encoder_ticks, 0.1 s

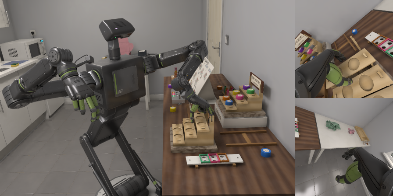R joints 140 84 -104 112 -89 89 -152, 402 -399 334, 0 0 -100, 100 0 0, 67, tips 15 6 124, 24 88 126, 6 88 126, -10 40 66, -21 39 59. L joints 111 32 -120 116 67 -87 128, 472 167 116, 1 -1 -100, -74 -67 0, 68, tips 16 -4 124, 24 -87 126, 6 -87 125, -10 -41 59, -22 -40 53. Torso joints 379. Base. Camera 1131 -757 671, -71 62 -35, 68 73 -7
3646,3004,862,3324,1035,3055,320,67,15,6,124,24,88,126,6,88,126,-10,40,66,-21,39,59,3308,2407,687,3365,2810,1061,3506,68,16,-4,124,24,-87,126,6,-87,125,-10,-41,59,-22,-40,53,379,0,0,2048

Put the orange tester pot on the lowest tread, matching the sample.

3646,3004,862,3324,1035,3055,320,66,15,6,124,24,88,126,6,88,126,-10,40,65,-22,40,59,3311,2409,689,3367,2813,1059,3505,67,15,-6,124,24,-88,126,6,-88,125,-10,-41,62,-22,-39,56,379,0,0,2048
